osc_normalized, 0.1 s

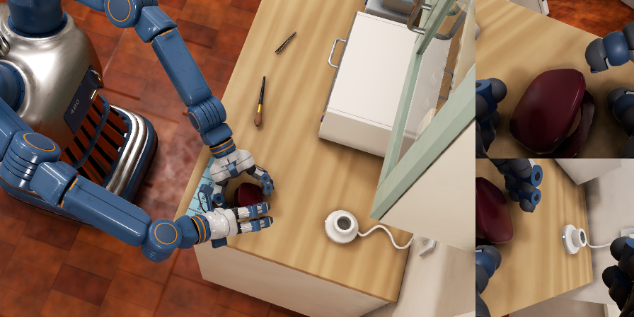R 762 -241 899, 65 63 -43, 60 -8 80, 91, tips 0 -58 116, 15 56 118, -15 56 118. L 739 -179 830, 64 -56 -53, -71 -69 -14, 89, tips 0 56 115, 15 -49 118, -16 -63 117. Camera 837 -574 2059, -11 36 -93, 95 32 1

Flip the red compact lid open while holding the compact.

[0.007, -0.010, 0.000, 0.000, 0.000, 0.000, -0.58, 0.000, 0.000, 0.000, 0.000, 0.000, 0.000, 0.000, 0.000, 0.000, 0.003, 0.001, 0.009, 0.000, 0.000, 0.000, -0.64, 0.000, 0.000, 0.000, 0.000, 0.000, 0.000, 0.002, 0.008, 0.000]
